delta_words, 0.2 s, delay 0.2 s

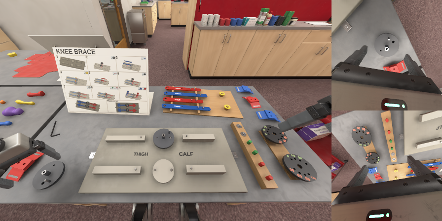R 351 223 155, 0 97 22, -100 0 0, 110. L -398 363 99, 0 100 0, -74 0 -68, 104. Base. Head 0 47. Camera 430, 0 73 68, 100 0 0

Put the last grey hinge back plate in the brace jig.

L down 26 tipaway 0 B500500500
